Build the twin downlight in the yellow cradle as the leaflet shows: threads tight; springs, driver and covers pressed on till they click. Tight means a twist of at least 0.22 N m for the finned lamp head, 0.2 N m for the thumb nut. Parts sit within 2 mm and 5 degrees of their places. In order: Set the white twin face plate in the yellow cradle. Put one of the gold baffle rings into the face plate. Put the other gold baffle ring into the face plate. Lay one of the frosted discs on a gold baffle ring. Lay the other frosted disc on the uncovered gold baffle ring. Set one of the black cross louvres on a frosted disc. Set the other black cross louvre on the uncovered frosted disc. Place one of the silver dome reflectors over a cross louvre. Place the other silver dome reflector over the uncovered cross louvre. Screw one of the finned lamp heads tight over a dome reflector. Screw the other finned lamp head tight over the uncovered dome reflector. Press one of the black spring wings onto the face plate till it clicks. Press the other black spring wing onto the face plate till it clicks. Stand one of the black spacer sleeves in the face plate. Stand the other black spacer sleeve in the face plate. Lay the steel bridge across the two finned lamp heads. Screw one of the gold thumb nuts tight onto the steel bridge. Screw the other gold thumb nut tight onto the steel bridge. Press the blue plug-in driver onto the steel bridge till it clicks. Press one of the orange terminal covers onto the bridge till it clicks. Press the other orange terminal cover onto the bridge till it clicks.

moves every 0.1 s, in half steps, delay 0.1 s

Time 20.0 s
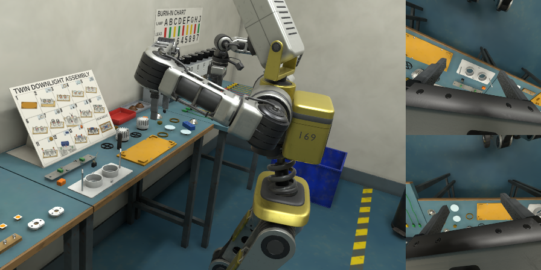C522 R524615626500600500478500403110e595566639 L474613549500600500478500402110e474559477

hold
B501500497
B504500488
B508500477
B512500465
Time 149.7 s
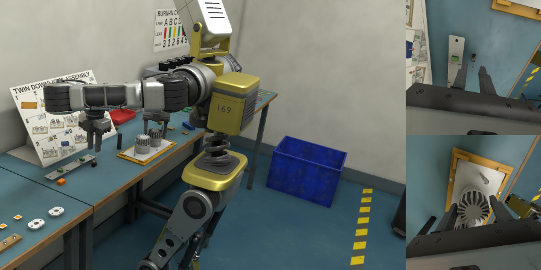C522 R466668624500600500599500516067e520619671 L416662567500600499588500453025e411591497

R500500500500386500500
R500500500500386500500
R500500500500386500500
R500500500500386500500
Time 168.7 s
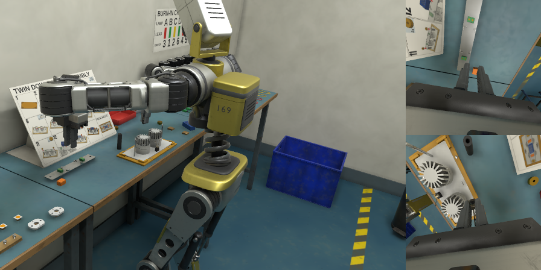C522 R453655628491599487418500557010e519609676 L401651548500600499590500456017e415584478

R493556449500476500500
R498558477
R500544494
R500522500
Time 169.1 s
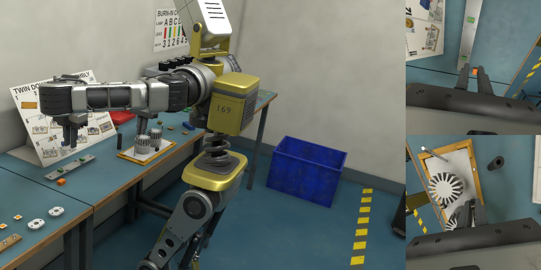C522 R451665618493599486410500543010e511616671 L401651548500600500590500456017e415584478

hold
R500500500
hold
R500502500
R501510502
R501518502
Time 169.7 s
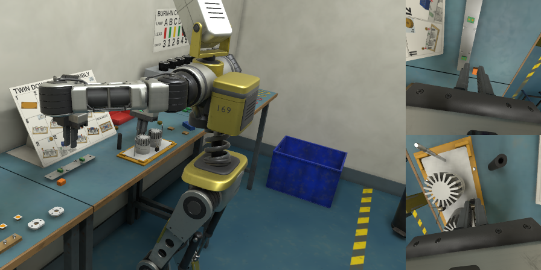C522 R451667618493599486410500543010e512617671 L401651548500600500590500456017e415584478

R501518502
R500512500
R500508500
R500508500
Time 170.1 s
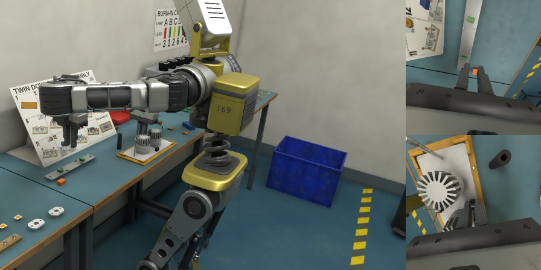C522 R451671619493599486410500543010e512618671 L401651548500600500590500457017e415584478

R500510500
R500510500
R502506499
hold
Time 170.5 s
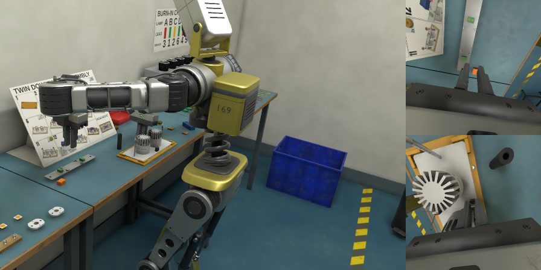C522 R451672619493599486410500543010e513618670 L401651548500600500590500457017e415584478

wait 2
R500502500
hold
R498502501
R497502499
R499502498
R501502497
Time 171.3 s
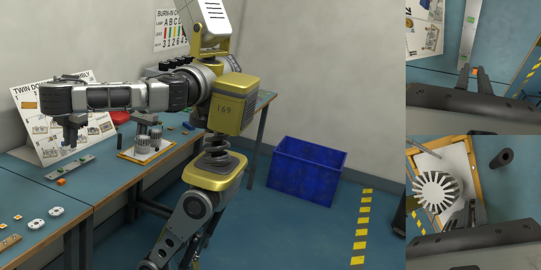C522 R451672618493599486410500543010e512619670 L401651548500600500590500456017e415584478

R503502497
R504502499
R504502500
R505502502
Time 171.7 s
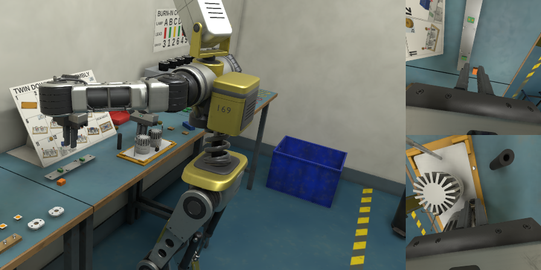C522 R451672618493599486410499543010e512619670 L401651548500600500590500456017e415584478

R503502503
R501502504
R500502504
R497502503
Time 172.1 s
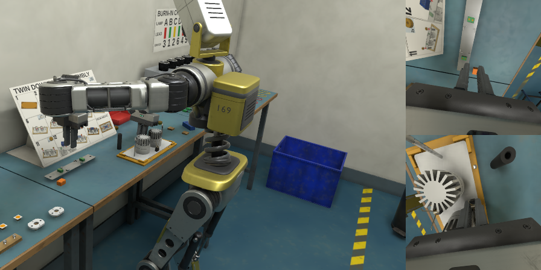C522 R452672618493599486410500543010e513618670 L401651548500600500590500456017e415584478

R495502504
R496504501500500500500
R499502498
hold
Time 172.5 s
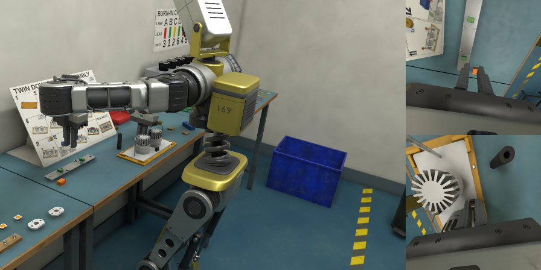C522 R452673619493599486410500543010e513619670 L401651548500600500590500456017e415584478

hold
hold
R500502500
R500506500
R500510500
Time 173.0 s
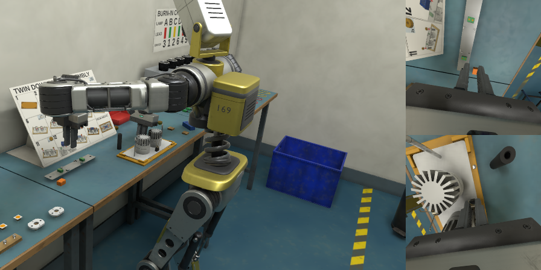C522 R452673619493599486410500543010e513619670 L401651548500600500590500456017e415584478

R500512500
R500510500
R500508500
hold
hold
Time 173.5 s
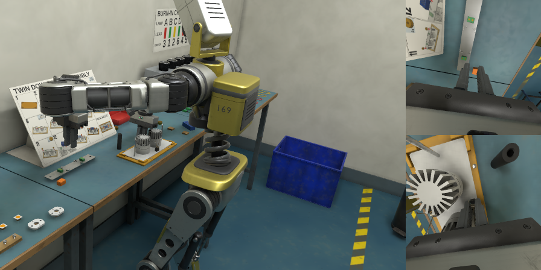C522 R452675619493599486410500543010e513619670 L401651548500600500590500456017e415584478

hold
R500504500
R500500500
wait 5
R500500500500500500514
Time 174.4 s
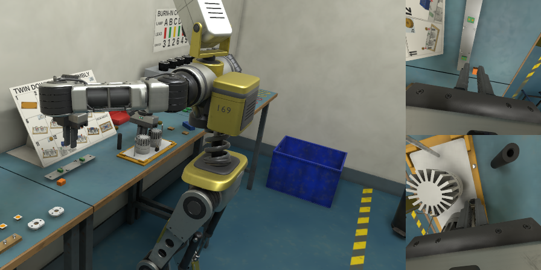C522 R452675619493599486410500543010e513619670 L401651548500600500590500456017e415584478

R500500500500500500508
hold
hold
R498486501
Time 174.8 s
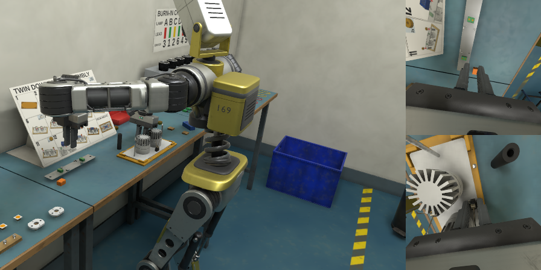C522 R452675619493599486410500543018e513619670 L401651548500600500590500456017e415584478

R500464500
R497438499
R495414498
R474414489504500499500
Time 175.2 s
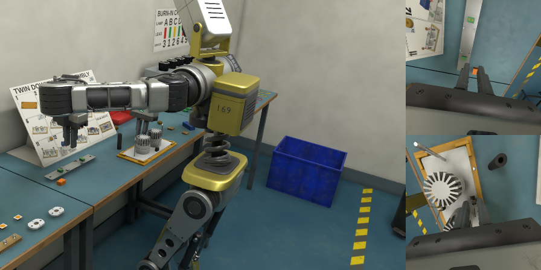C522 R451665618493599486410500543018e512617671 L401651548500600500590500457017e415584478

R441440476512500493500
R420472467518500491515
R418496466518500491500
R438514473512500493500
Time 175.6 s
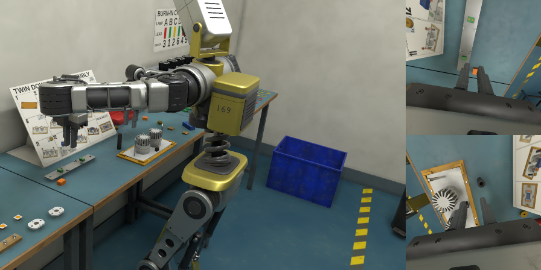C522 R440654614497600493410500543029e495613665 L401651548500600499590500457017e415584478

R466526485507500497500
R487526494
R496516500
hold
